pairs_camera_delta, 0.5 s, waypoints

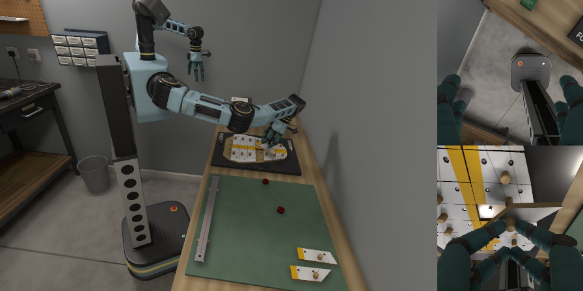R 229 -14 1110, -45 74 50, -7 53 -84, 9, tips 18 -12 131, 19 13 131, -19 7 130, -19 -6 131. L -131 -402 1340, -5 84 54, 40 51 -76, 112, tips 19 66 131, 19 -66 131, -19 -66 131, -19 66 131. Base. Camera 678, 5 -84 -54

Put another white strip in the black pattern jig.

R: position x=-70 y=-30 z=+40 rotation rx=+2.6 ry=-47.9 rz=-30.2 grip=-9 thumb thumb_x=+0 thumb_y=+4 thumb_z=-2 index index_x=+0 index_y=-6 index_z=-2 middle middle_x=+0 middle_y=-3 middle_z=-1 ring ring_x=+0 ring_y=+4 ring_z=-2 | L: position x=+0 y=+0 z=-1 rotation rx=-0.1 ry=+0.0 rz=-0.1 | base forward=+0 left=+0 turn_left=+0.0
